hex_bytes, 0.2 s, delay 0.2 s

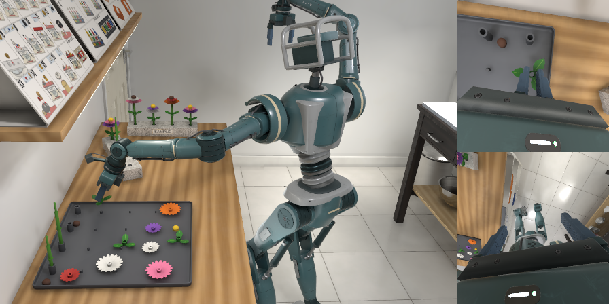R 249 415 1956, 0 100 0, 83 0 56, 110. L -413 826 1278, -44 90 2, 6 1 100, 15. Base. Camera 899, 2 45 89, 100 -4 0

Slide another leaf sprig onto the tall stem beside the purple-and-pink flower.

800800800800800800000878A177347F880281CFFF800800800
